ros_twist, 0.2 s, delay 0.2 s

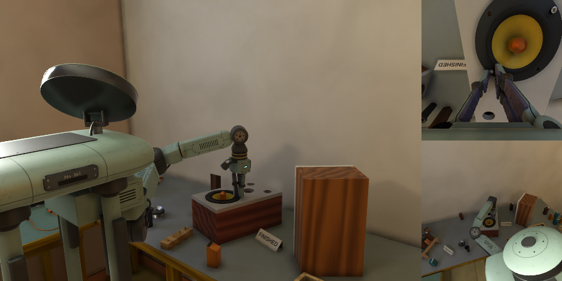R 767 -11 174, 0 0 -100, 29 96 0, 13. Base. Camera -332 -899 701, 71 67 -21, 69 -73 -3

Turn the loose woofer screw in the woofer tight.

twist: {linear: {x: -0.004, y: 0.014, z: 0.002}, angular: {x: 0.00, y: 0.01, z: 2.16}}
gripper: {position: 0.013}
cmd_vel: {linear: {x: 0.000, y: 0.000}, angular: {z: 0.00}}
